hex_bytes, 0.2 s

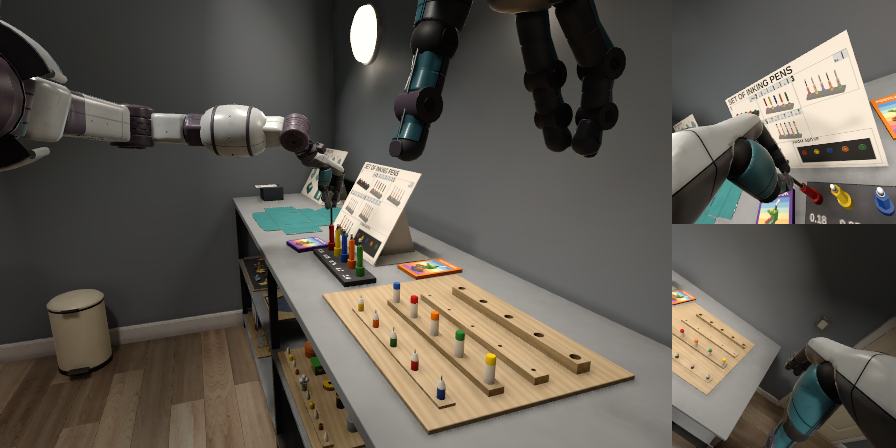R 115 10 314, 0 100 0, 93 0 37, 119, tips 21 -14 152, 30 130 154, 6 130 155. L -19 245 1306, 1 100 6, -67 5 -74, 0, tips 22 -46 153, 25 -68 155, 9 -55 79. Base. Camera 415, 0 23 97, 100 2 0

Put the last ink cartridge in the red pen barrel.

8008008008008008000008008008008008008008008008008007FF820800800800FFF800800800800800800800800800800800800
